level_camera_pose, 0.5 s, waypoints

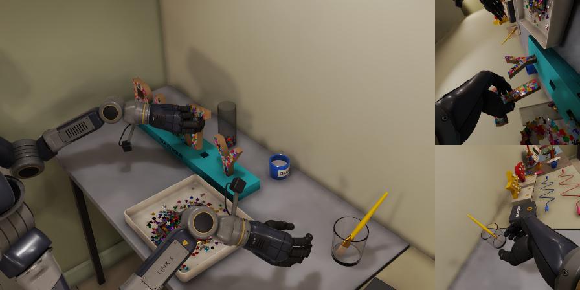R 159 807 756, 64 47 61, 68 4 -73, 32, tips 15 23 124, 21 71 125, 4 70 125, -12 71 122, -28 73 109. L -80 776 1158, 77 33 54, -62 18 77, 18, tips 15 -31 124, 24 -63 125, 6 -64 125, -10 -43 55, -22 -42 51. Base. Camera 926, -1 59 80, 100 2 0
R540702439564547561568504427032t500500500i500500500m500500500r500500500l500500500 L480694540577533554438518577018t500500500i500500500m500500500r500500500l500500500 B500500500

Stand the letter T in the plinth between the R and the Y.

R540702439564547561568504427033m500499500 L482697541577534554438518576003t501488497i499506498m500505498
